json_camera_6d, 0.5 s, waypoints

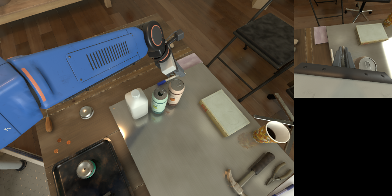R 157 -116 646, 59 25 77, 18 89 -42, 11. Camera 652, 0 -44 -90
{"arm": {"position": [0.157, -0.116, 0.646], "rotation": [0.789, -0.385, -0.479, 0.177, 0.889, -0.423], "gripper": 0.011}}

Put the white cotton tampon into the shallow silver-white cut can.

{"arm": {"position": [-0.035, -0.171, 0.667], "rotation": [0.704, -0.579, -0.410, 0.441, 0.810, -0.387], "gripper": 0.008}}
